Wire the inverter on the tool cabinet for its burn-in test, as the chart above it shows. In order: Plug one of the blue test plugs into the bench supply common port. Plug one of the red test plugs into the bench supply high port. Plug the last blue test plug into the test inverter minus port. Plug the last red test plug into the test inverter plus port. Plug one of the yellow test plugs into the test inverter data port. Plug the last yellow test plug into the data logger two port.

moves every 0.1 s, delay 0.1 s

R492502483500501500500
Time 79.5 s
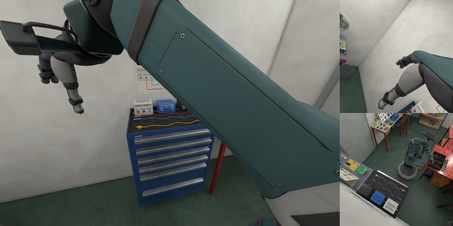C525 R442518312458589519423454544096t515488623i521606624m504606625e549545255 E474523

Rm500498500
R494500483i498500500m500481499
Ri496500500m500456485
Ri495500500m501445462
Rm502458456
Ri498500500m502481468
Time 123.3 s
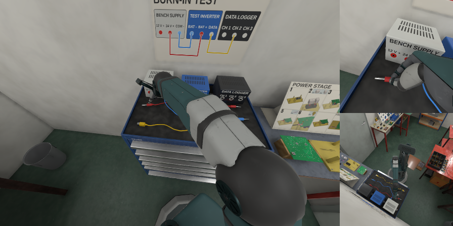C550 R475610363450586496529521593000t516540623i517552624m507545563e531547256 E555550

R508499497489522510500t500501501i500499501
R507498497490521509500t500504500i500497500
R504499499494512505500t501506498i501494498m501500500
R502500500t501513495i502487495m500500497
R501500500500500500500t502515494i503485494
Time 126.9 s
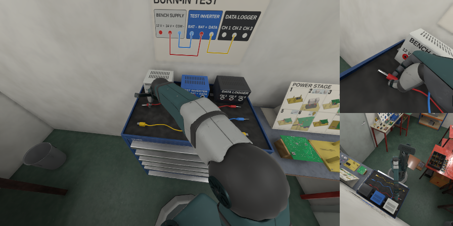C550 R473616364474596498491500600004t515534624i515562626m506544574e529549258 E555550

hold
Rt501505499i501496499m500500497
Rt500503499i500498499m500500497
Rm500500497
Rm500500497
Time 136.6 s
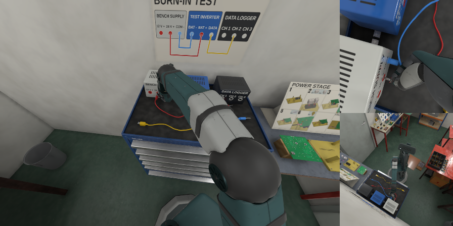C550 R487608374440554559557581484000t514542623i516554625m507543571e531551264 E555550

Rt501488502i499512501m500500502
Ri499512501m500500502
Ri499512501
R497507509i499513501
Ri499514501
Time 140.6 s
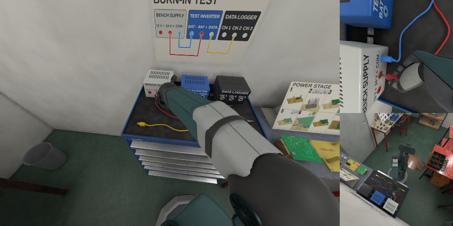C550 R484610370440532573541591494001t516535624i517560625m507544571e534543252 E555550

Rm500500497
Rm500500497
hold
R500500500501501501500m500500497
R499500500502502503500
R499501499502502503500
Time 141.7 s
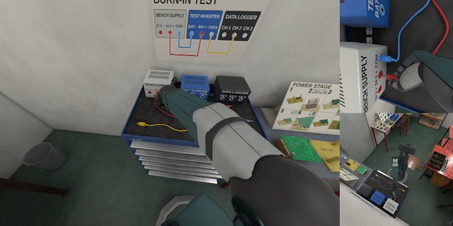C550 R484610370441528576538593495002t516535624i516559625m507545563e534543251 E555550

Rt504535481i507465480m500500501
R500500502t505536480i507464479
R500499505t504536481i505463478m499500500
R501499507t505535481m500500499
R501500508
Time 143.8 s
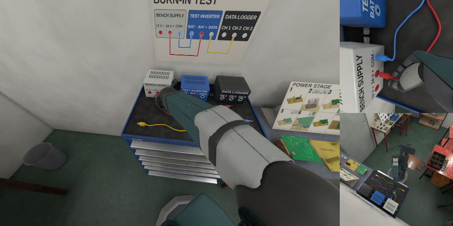C550 R483610367441527576537593496002t515534625i516560626m506543573e534542249 E555550

R500500501t500505500i500494500
R501499503t500505500i500494500
R501500505t500506499i500499499
R501500507t501507500i500499499
R501499509500500499500t502507498i502490497
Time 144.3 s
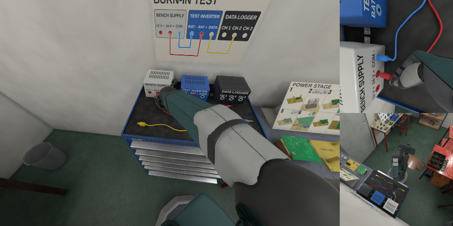C550 R483610368441528576537593495000t514538625i516557627m506543574e534542250 E555550

R501499511t503516494i503481493m500500498
R502499515t504525489i505472488m500500497
R502498517501500500500t505529487i506470486
R502498516m500500497
R502497511501500500500m500500497
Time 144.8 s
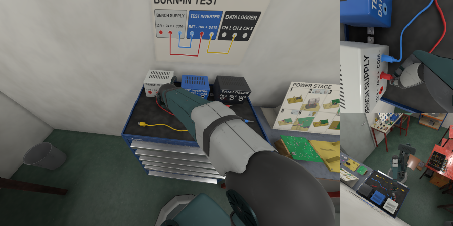C550 R484610372441530575539592494000t513540625i516553626m506543571e533544254 E555550

Rt505527488m500500497
Rm500500497
R503498511
R502497510m501500497
R502497505
R501498499502500502500m500500497
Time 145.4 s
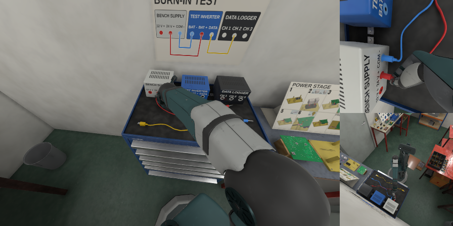C550 R484610372441530575539592494000t513540625i516554626m506544567e533545255 E555550

R500498497
R501497497
Rm500501499
R501498498
hold
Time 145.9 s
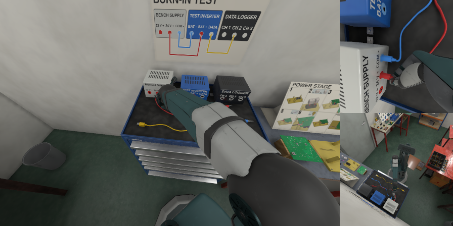C550 R483610371441528576538592495000t514540625i516553626m506544563e534544252 E555550

hold
hold
Ri506473487
R501497499t503518493i504481492m500500502
R502497499t502501498i501498498m500500506
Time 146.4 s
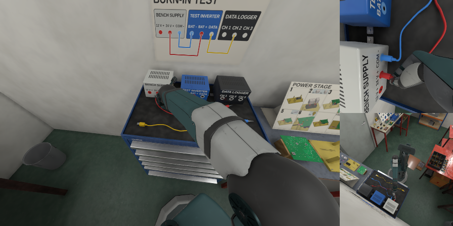C550 R483610371441528576538592495000t514540625i516553626m506545563e534544252 E555550

R503497497t501497499i500503499m500501508
R507495489501499499500t500485500i498517500m500499508
R513492480502497497500t500484500i499517499
R515490481505491492500t500486500i499513499m500499503
R514490487507484487500t500496500i500503500
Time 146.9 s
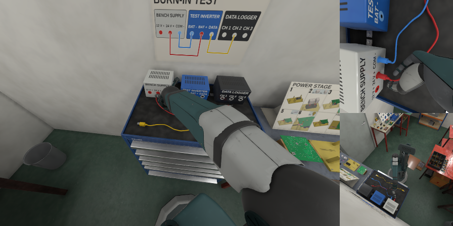C550 R487608365439528574541591499015t515526624i515568625m506544573e535541248 E555550

R512489492508480483500t500501500i500498500
R512487493509478481500
R513487494510477480500i500498500
R512489495510478480500
R512490496509478480500
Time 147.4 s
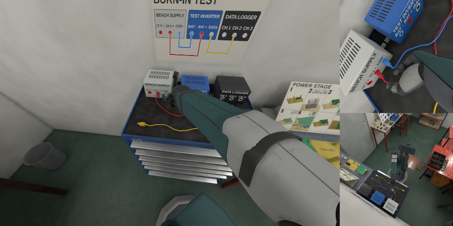C550 R493602360425541552563570534016t515525624i515568625m506543574e540537240 E555550

R512490496509478479500
R511491497509478479500
R510493497509478479500
R510493498509478479500
R510494498508479479500
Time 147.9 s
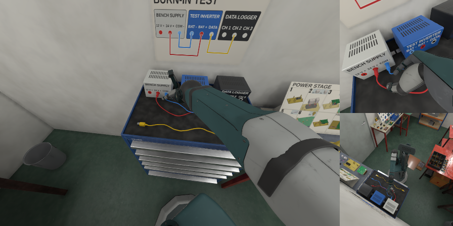C550 R499598357429564530562535570016t515525624i515568625m506544574e543535237 E555550

R510495498508479479500
R510496498508478478500
R509496498508479478500
R509496499508479478500
R508497498508479478500
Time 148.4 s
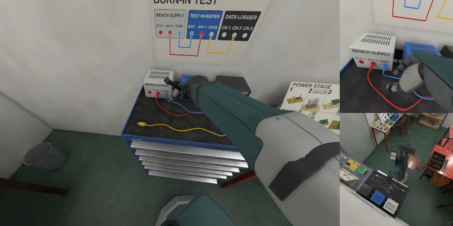C550 R506596356454587516532499595016t515525624i515568625m506544574e545535235 E555550

R508498498508479478500
R508498498508479478500
R508498498507479478500
R508498497507479477500
R508498497508479477500
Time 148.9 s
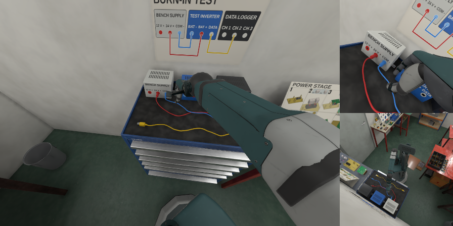C550 R511596355484597517492482598016t515525624i515568625m506544574e545534234 E555550

R508499496508480478500
R508499496507480478500
R509499497507480477500
R509500497507480477500
R508500496507481478500
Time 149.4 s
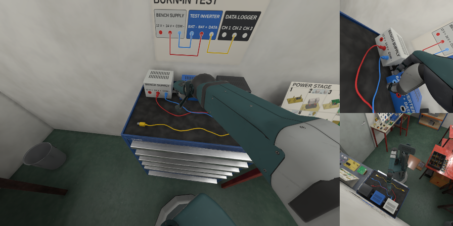C550 R517595354517593531448482583016t515525624i515568625m506544574e546534231 E555550

R507499496507483480500
R507500497506485482500
R506500498505487485500
R505501498504490488500
R504500498503493491500
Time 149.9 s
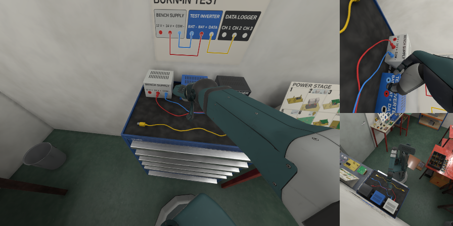C550 R521595353536580549422496563016t515525624i515568625m506544574e547533228 E555550

R503500499501496495500
hold
R500500500500500500500
hold
hold
B500500494
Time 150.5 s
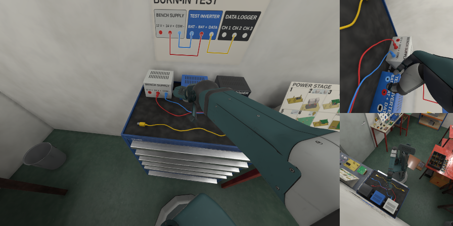C550 R522595353538576553419500559016t515525624i515568625m506544574e547533227 E555550

B500500484
R501500500 B500500473
R502500500 B500500463
B500500453
B500500444
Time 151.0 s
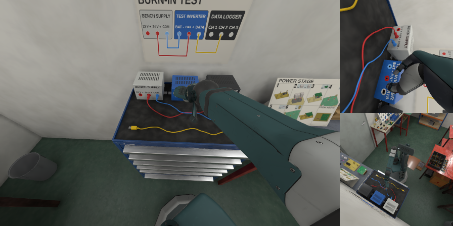C550 R522595353538576552419500559016t515525624i515568625m506544574e547533227 E555550

B500500437
R501500500 B500500431
B500500426
B500500423
B500500421
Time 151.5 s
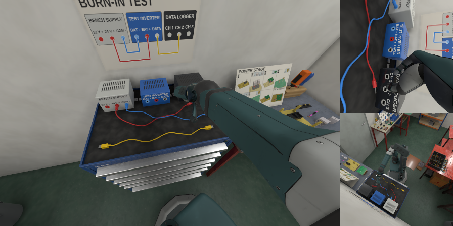C550 R523595353538576552419500559016t515525624i515568625m506544574e547533227 E555550

B500500422
B500500423
B500500427
B500500432
B500500439
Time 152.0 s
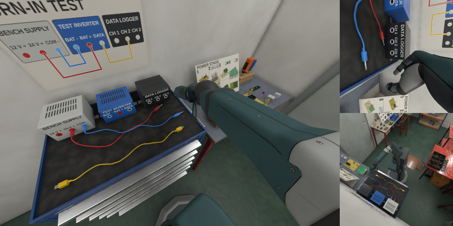C550 R522595353538576552419500559016t515525624i515568625m506544574e547533227 E555550

B500500447
B500500455
R500500500 B500500465
B500500476
R499500500 B500500487
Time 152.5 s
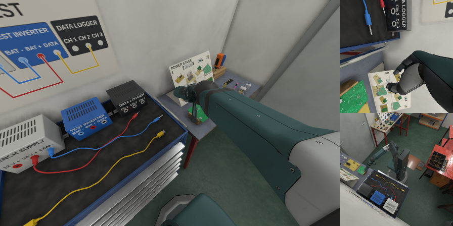C550 R522595353538576552419500559016t515525624i515568625m506544574e547533227 E555550

B498500495
B490500498
B478500498
B466500496
B456500494
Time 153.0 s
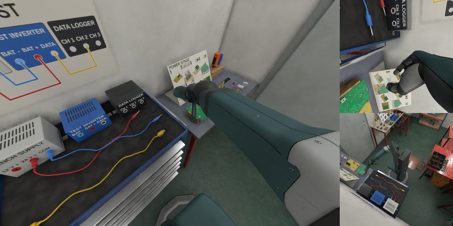C550 R522595353538576552419500559016t515525624i515568625m506544574e548533228 E555550

R500499499 B448500493
R499499499 B442500492
B438501491
B436501490
B437501492
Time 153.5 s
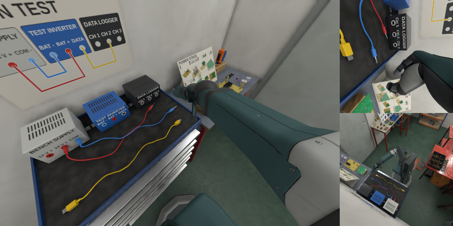C550 R522595353538576553419500559016t515525624i515568625m506544574e550533229 E555550

B441500493
B447500493
B455500493
B465500494
B476500496
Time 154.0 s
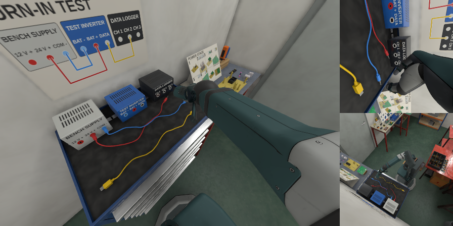C550 R522594353538576553419500559016t515525624i515568625m506544574e549533228 E555550

B488500498
hold
hold
hold
hold
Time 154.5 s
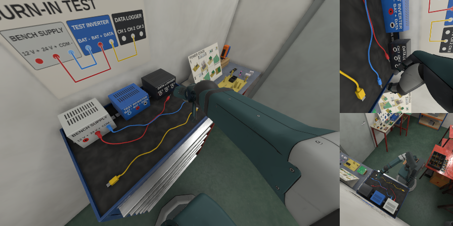C550 R522595353538576552419500559016t515525624i515568625m506544574e547533227 E555550

R503509514498503502500t500501500i500498500
R506518529496506503500t500505499i500494499m500500499
R507522536496506503500t500502500i500497500m499500500
R507520532496506503500t499500500i500501500m500500501
R506516526497505503500m500500501
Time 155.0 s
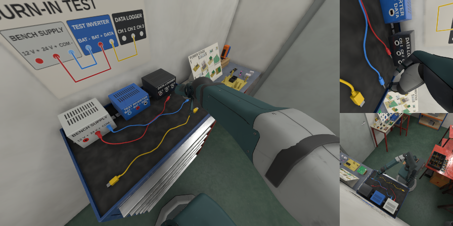C550 R524602364539581545424500565011t515528624i515565625m506543573e545536238 E555550

R504512520498504502500t500498500
R502506510t500499500
R501501503
hold
hold
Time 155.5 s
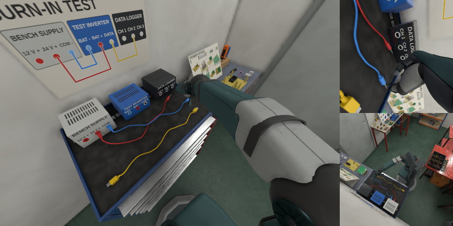C550 R526607371538583541427500568014t515526624i515567625m506543574e544540248 E555550

R503513502500501500500
R506524505
R505525505501501500500
R502519502
R501509500
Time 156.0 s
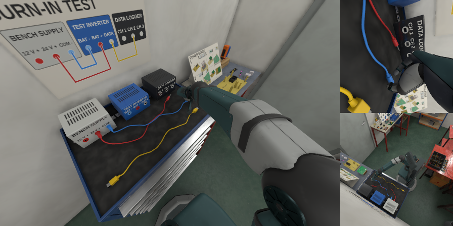C550 R528616373539583541428500569014t515526624i515567625m506543574e544541251 E555550

hold
R500501500
Rt500504500i500496500
hold
Rt500504500i500495500
Rt500504500i500494500
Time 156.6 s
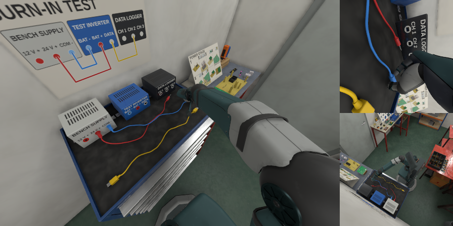C550 R528617373539583541428500569010t515529624i515565626m506543574e544542252 E555550

hold
Rt501503500i501494500
Rt500503500i501493499
Rt500503500i501492499
Rt501500500i501496499
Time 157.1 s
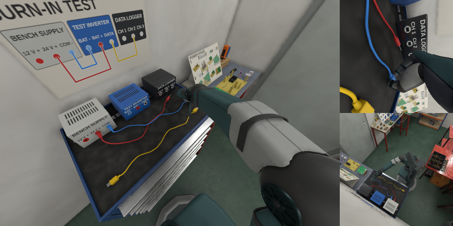C550 R527617373539582541428499569004t515533624i515560626m506543574e544542252 E555550

Rt500505498i501492497m500500499
Rt501510497i502488496m500500497
Rt501514496i502486495
Ri502487496m500500497
Rm500500497
Rm500500497
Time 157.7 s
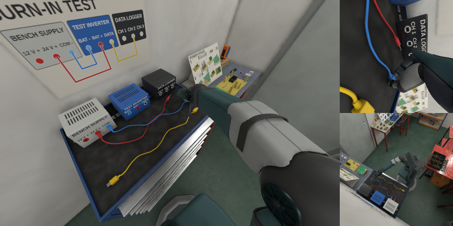C550 R528617373539582541428499569002t515534624i516558626m506544571e544542252 E555550

Ri502487495m500500497
hold
R500499500t502515495i503485494m500500497
R500491499t502516494i503484494m500500497
R497482497499498498500t502514495i502486495m500500497
R487481490498492494500t501509497i501491497m500500497
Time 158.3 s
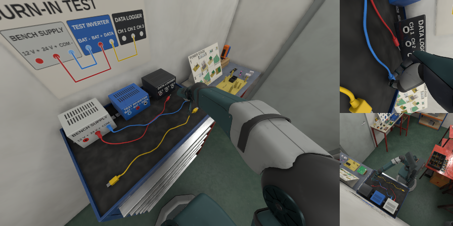C550 R527613372539582541427501568002t515534624i516558626m506544565e544541250 E555550

R476485483498486490500t501507498i501493498
R471490478498482487500m500501498
R469491476497480486500
R468492476497479486500t501510497i501491497
R467492477498479486500t502511497i502489496
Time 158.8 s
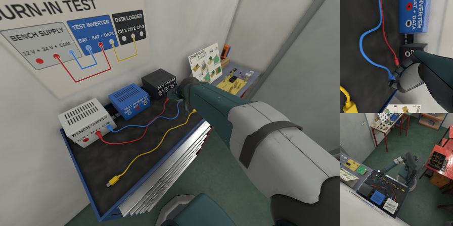C550 R514607363542575550412520544003t515533624i516558626m507545563e542539245 E555550

R467493476498479487500t502513496i502487495
R467493475498479487500t502515495i502486495
R466495474499478488500t502517494i502485494
R465498472499478488500i503484494
R464501470499478489500t502517494
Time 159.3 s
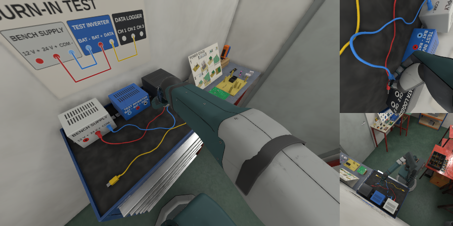C550 R496603350536567565410543505003t516534624i516557625m507545563e539537239 E555550

R463503469499478489500
R462505468500477490500
R461506467500477490500
R462506467500478491500
R465506471500479492500
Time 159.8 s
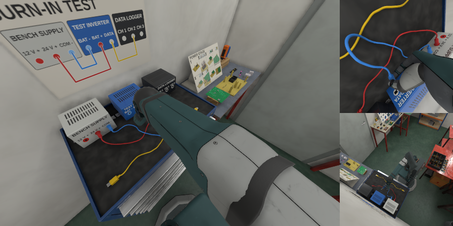C550 R475605334518561577427560469003t516534624i517557626m507545563e535536234 E555550

R472506480501482493500
R479506489501485493500
R486505497500489494500
R491504502500492495500
R496502503
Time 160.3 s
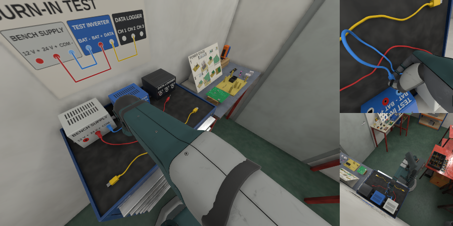C550 R463608327503559581447569451003t516534624i517558626m507545563e531537234 E555550

R499501501t502512496i501489496
R500500500500500500500t501507498i500493498
hold
hold
hold
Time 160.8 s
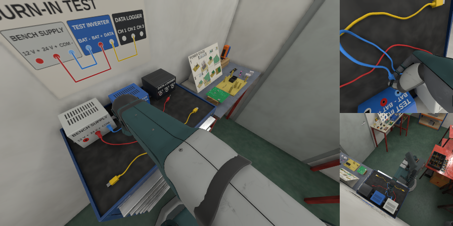C550 R462609328502559581449570450003t516533624i516558626m507545563e530537236 E555550

hold
hold
hold
hold
hold
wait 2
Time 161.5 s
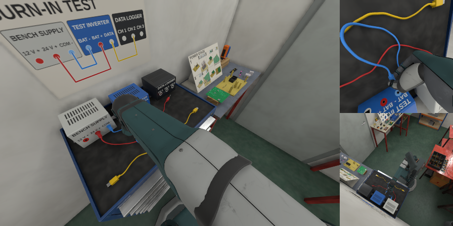C550 R462609328502559581449570450003t516533624i516558626m507545563e530537236 E555550

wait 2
R496500503
R493500506
R493501507
R494500506
R495500504
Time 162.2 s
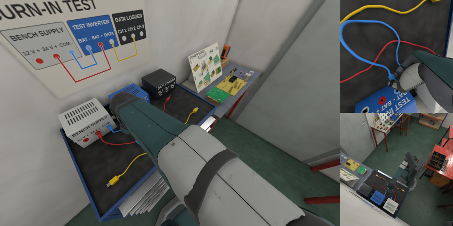C550 R460609330502559580449570450003t516533624i516558626m507545563e528539238 E555550

R496500504
R497500503
R497499503
hold
hold
